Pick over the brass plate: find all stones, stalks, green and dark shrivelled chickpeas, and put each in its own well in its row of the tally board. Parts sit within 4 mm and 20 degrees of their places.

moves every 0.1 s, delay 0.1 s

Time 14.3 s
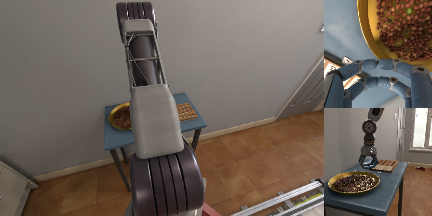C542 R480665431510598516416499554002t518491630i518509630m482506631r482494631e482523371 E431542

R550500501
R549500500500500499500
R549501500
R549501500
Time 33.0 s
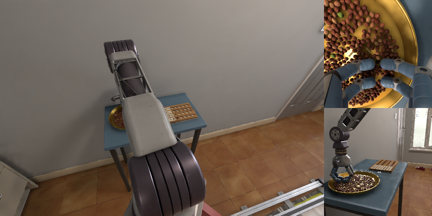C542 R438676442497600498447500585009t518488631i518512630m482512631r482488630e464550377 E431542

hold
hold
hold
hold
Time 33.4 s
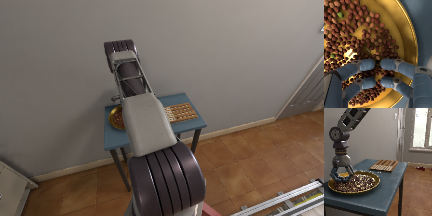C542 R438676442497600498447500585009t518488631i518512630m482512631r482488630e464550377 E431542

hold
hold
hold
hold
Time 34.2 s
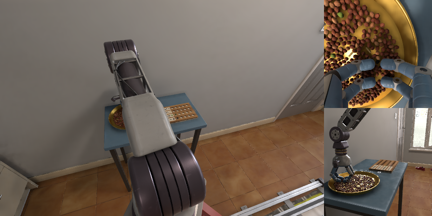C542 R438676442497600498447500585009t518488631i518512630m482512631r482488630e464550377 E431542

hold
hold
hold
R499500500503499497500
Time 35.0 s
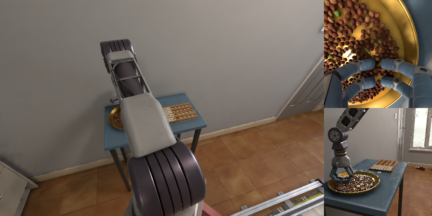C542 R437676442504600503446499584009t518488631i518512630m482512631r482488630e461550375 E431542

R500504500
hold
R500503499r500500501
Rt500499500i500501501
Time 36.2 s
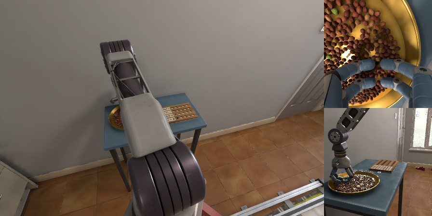C542 R438677442504600504446499584008t518488630i518512630m482512631r482488631e461550376 E431542

hold
hold
hold
Rr500499500
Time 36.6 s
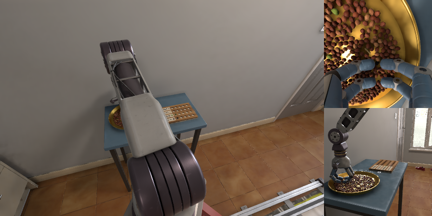C542 R437677442504600504446499584008t518488630i518512631m482512630r482488631e461550376 E431542

hold
Rt500499501i500502501
Rm500500501
hold
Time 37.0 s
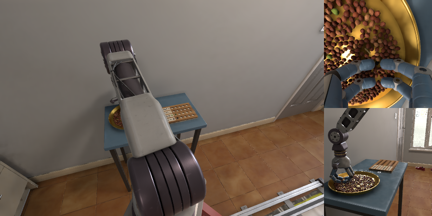C542 R437677442504600504446499584008t518488630i518512631m482512630r482488631e461550376 E431542

hold
Rt500499502
hold
hold
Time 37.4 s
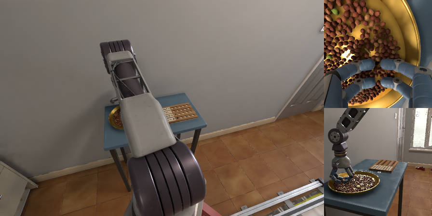C542 R437677442504600504446499584009t518488630i518512631m482512631r482488630e461550376 E431542

hold
hold
hold
hold
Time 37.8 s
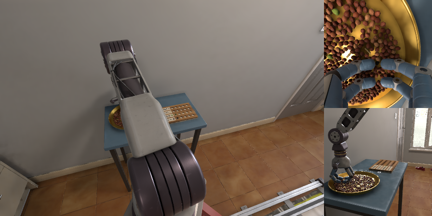C542 R437677442504600503446499584009t518488631i518513631m482512631r482488630e461550376 E431542

hold
hold
Rr500500501
Rt500499501
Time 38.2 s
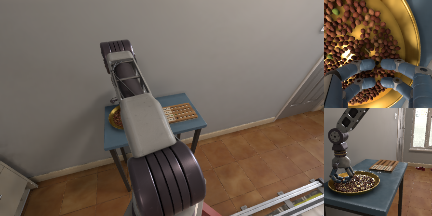C542 R437677442504600503446499584009t518488631i518513631m482512631r482488630e461550376 E431542

hold
hold
R500502500
Rt500501501i500498500m500498500r500502500
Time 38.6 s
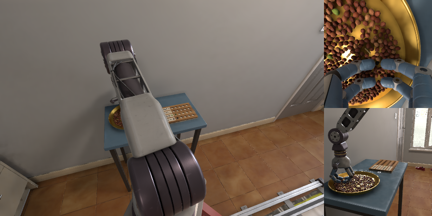C542 R437677442504600503446499584009t518488631i518513631m482512631r482488631e461550376 E431542

R501502499t500505500i500495500m500495500r500505500
Ri500495500m500495500r500505500
Rt500504500i500495500m500495500r500505500
Rt500501500i500498500m500495500r500505500
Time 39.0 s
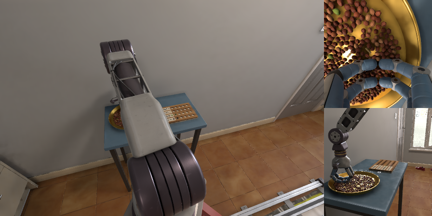C542 R438677442504600503446499584001t518492631i518509630m482508631r482492631e461550376 E431542

Rt500499500i500500499m500495500r500505500
R500502500m500494500r500506500
Ri500499500m500496499r500504499
Rt500502499i500497499m500495496r500505496
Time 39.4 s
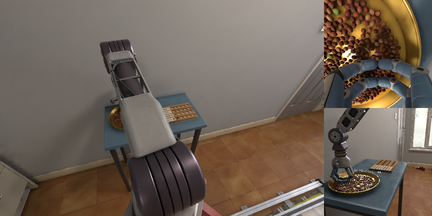C542 R438677442504600503446499584000t518492631i518508630m482506632r482494632e461550376 E431542

hold
R500500499i500497499
R500498499
R500497500t500502499
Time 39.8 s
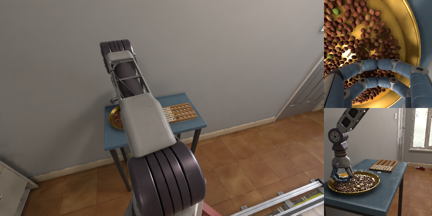C542 R438677442504600503446499584000t518492630i518507630m482506631r482494631e461550375 E431542

R500496500
R500494500
R500491500
R500489501
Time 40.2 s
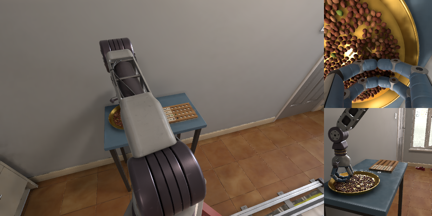C542 R438675442504600503446500584000t518492631i518507630m482506631r482494631e461548375 E431542

R500488500
R500492500
hold
hold
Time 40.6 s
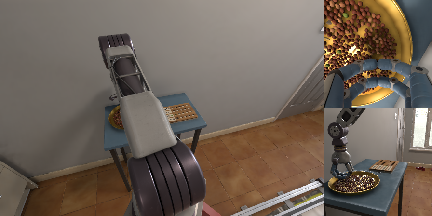C542 R438670442504600503446499584000t518492631i518507630m482506631r482494631e462545374 E431542

hold
R500505500
R500510500
R500511500
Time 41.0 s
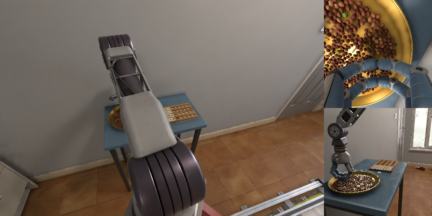C542 R438672442504600503446500584000t518492631i518507630m482506631r482494631e462546374 E431542

R500509500
R500508500
R500506500
R500504500
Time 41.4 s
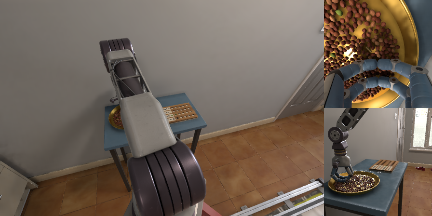C542 R438675442504600503446500584000t518492631i518507630m482506631r482494631e461549375 E431542

R500503500
Rt500501499i500499499m500498498r500502498
Rt500498500i500503500m500503499r500497499
Rt500496500i500505501m500506500r500494500
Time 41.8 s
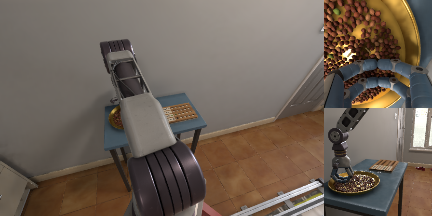C542 R438677442504600503446499584000t518492631i518507630m482506631r482494631e461550375 E431542

Rt500495500i500505501
Ri500504501
Rt500497500m500502500r500498500
hold
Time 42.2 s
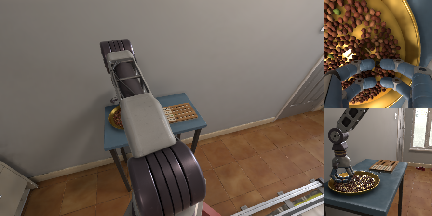C542 R438677442504600503446499584008t518487630i518512631m482512631r482489631e461550375 E431542

Ri500502500
Rt500500501
Ri500501500
Rt500501501
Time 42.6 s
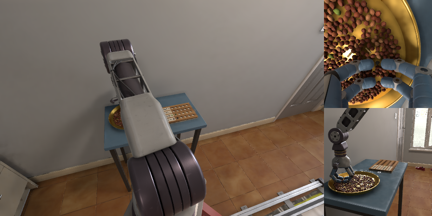C542 R438677442504600503446499584011t518486631i518513630m482512631r482488631e461550375 E431542

hold
hold
hold
Ri500499501
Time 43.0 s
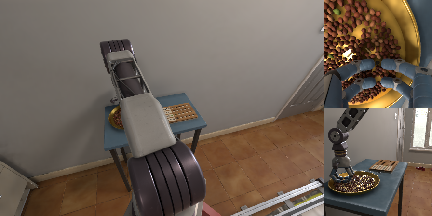C542 R438677442504600503446499584010t518487631i518513630m482512631r482488631e461550375 E431542

hold
R500501500
R500502500t500501500
R500503500
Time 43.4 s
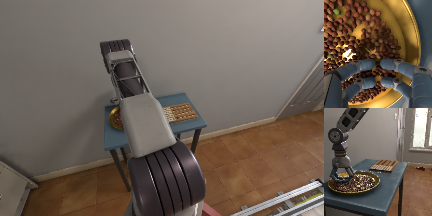C542 R438677442504600503446499584009t518488631i518512631m482512631r482488631e461550375 E431542

hold
Rt500502500i500498500m500498500r500502500
Rt500505500i500495500m500495500r500505500
Ri500495500
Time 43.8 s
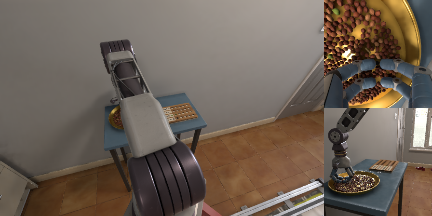C542 R438677442504600503446499584005t518490631i518511631m482511630r482489630e461550376 E431542

Rt500504500i500495500m500495500r500505500
Rt500499499i500500499m500495500r500505500
Rt500499499m500495500r500505500
Rm500495500r500505500
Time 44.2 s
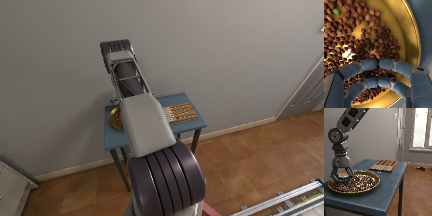C542 R438677442504600503446499584002t518491631i518509632m482507631r482493631e461550376 E431542

Rm500494499r500506499
Rt500501499i500498499m500496497r500503497
Rt500502500r500504497
hold
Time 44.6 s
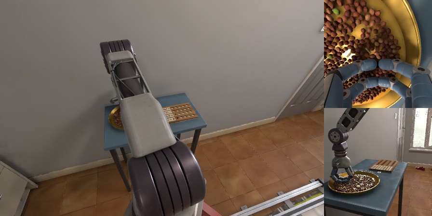C542 R438677442504600503446499584002t518491630i518509630m482506632r482494632e461550376 E431542

hold
hold
Ri500497499
hold
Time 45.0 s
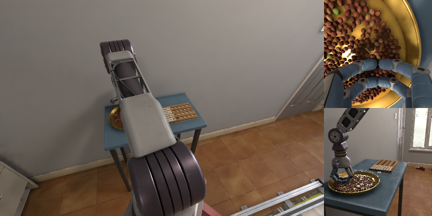C542 R438677442504600503446499584002t518491630i518509630m482506631r482494631e461550376 E431542

hold
hold
hold
hold
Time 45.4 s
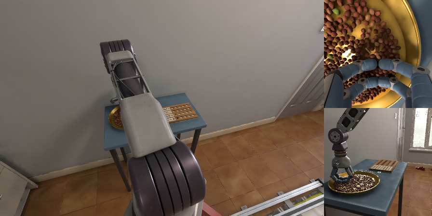C542 R438677442504600503446499584002t518491630i518509630m482506631r482494631e461550376 E431542

hold
hold
hold
hold
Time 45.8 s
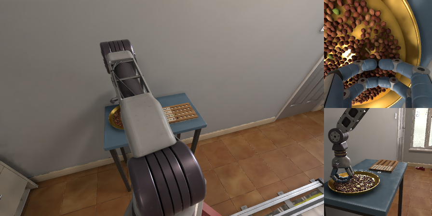C542 R438677442504600503446499584002t518491630i518509630m482506631r482494631e461550376 E431542

hold
hold
hold
hold
